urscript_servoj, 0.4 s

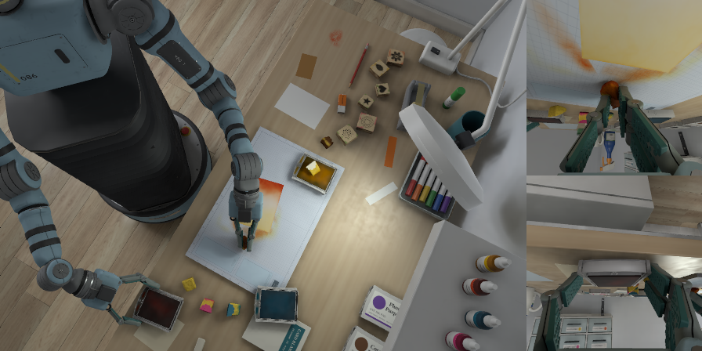R joints 44 -10 40 36 -53 -61, 604 11 26, 47 61 -64, -79 61 0, 88. L joints 18 26 88 41 -67 -22, 529 305 39, 63 -23 -74, 34 94 0, 12. Torso joints 281. Camera 664 313 1087, -27 8 -96, 29 96 0
servoj([0.7726, -0.1697, 0.7026, 0.6200, -0.9240, -1.0694]) # right
rq_move(69) # right
servoj([0.3158, 0.4599, 1.5329, 0.7215, -1.1691, -0.3856]) # left
rq_move(230) # left
set_torso([0.281])

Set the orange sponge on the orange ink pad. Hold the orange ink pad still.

servoj([0.7711, -0.1693, 0.7061, 0.6203, -0.9253, -1.0694]) # right
rq_move(85) # right
servoj([0.3360, 0.4697, 1.5825, 0.7164, -1.2261, -0.3451]) # left
rq_move(232) # left
